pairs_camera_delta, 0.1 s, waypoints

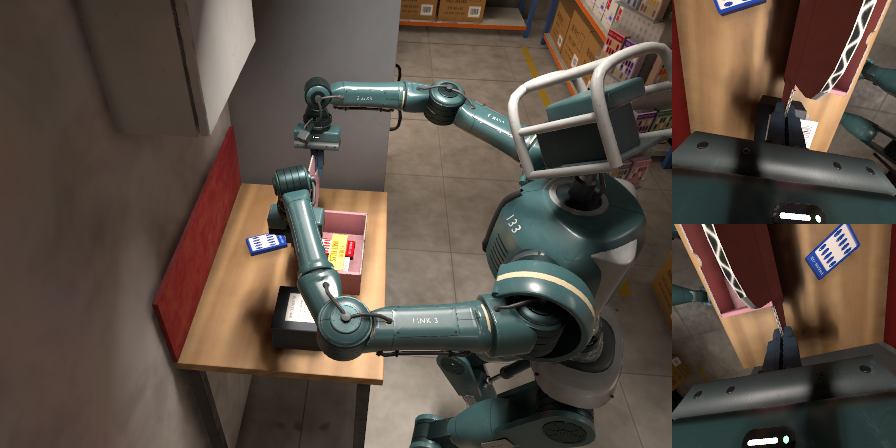R -47 -135 1342, -2 83 56, -99 -8 8, 2. L -79 55 1143, 2 63 78, 99 8 -9, 2. Base. Camera 988, 1 -73 -68

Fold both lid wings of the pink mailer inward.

R: position x=+3 y=+1 z=-1 rotation rx=+0.0 ry=+2.9 rz=+2.7 grip=-2 | L: position x=+3 y=+0 z=+0 rotation rx=-0.2 ry=-2.8 rz=-2.5 grip=-2 | base forward=+0 left=+0 turn_left=+0.0
